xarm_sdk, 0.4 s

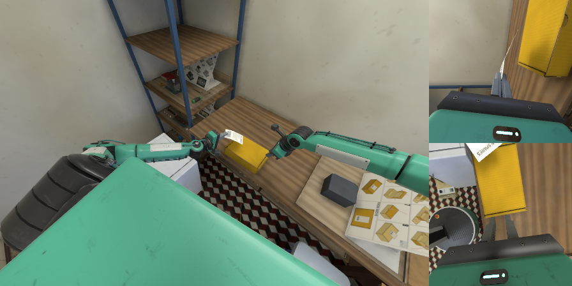R 626 8 177, 14 33 -93, 98 -19 8, 22. L 618 266 183, 93 -30 -20, -18 10 -98, 0. Base. Head 31 51. Camera 121 40 789, 53 32 -78, 51 -86 0
right.set_servo_cartesian([626.3, 8.4, 177.2, 175.0, -20.4, 81.1])
right.set_gripper_position(173)
left.set_servo_cartesian([617.8, 266.2, 183.1, -101.5, 2.2, -108.5])
left.set_gripper_position(2)
base.move(0.0, 0.0, 0.0)
head.move(30.8, 51.4)

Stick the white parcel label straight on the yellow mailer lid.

right.set_servo_cartesian([675.7, -6.4, 187.0, 178.4, -24.8, 81.2])
right.set_gripper_position(142)
left.set_servo_cartesian([620.5, 222.3, 171.0, -101.7, 3.7, -90.9])
left.set_gripper_position(0)
